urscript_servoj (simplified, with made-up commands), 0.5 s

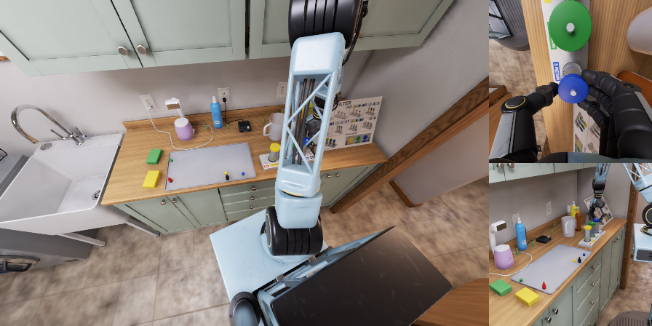R joints 23 30 -31 116 23 40 -51, 448 -425 1041, 0 0 -100, 96 -30 0, 50, tips 0 -32 175, 30 27 177, 0 41 178, -30 25 176. Torso joints 591. Camera 7 172 1733, 53 -24 -81, -41 -91 0
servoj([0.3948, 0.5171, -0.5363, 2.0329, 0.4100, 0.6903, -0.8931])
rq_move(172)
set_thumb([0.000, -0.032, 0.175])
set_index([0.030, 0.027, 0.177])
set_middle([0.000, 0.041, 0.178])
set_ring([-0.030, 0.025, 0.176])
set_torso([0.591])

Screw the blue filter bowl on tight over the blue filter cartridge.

servoj([0.1984, 0.5919, -0.7752, 2.0321, 0.6010, 0.7539, -0.0787])
rq_move(197)
set_thumb([0.000, -0.013, 0.169])
set_index([0.030, 0.023, 0.176])
set_middle([0.000, 0.019, 0.174])
set_ring([-0.030, 0.023, 0.176])
set_torso([0.592])
